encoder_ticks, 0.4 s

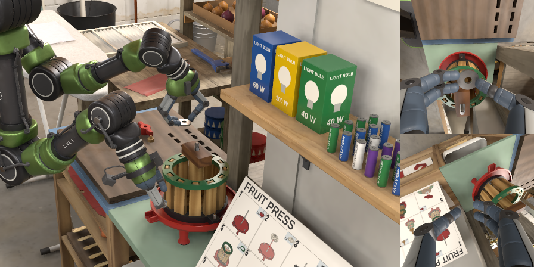R joints 58 -6 137 0 -100 -127, 330 -479 1031, 48 22 -85, 13 94 31, 22, tips 0 -20 145, 12 19 147, -12 19 146. L joints -50 32 89 -30 -89 -142, 516 -200 1048, 5 1 -100, 100 -6 4, 25, tips 0 21 129, 12 -20 130, -12 -21 130. Torso joints 681. Base. Camera -115 -1528 1773, 41 79 -46, 90 -44 3
2704,1984,3610,2051,909,607,22,0,-20,145,12,19,147,-12,19,146,1482,2416,3055,1711,1038,433,25,0,21,129,12,-20,130,-12,-21,130,681,0,0,2048

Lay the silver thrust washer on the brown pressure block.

2704,1983,3611,2051,908,607,22,0,-20,145,12,18,147,-12,18,146,1417,2532,2916,1724,1090,413,10,0,19,128,12,-18,130,-12,-19,129,680,0,0,2048
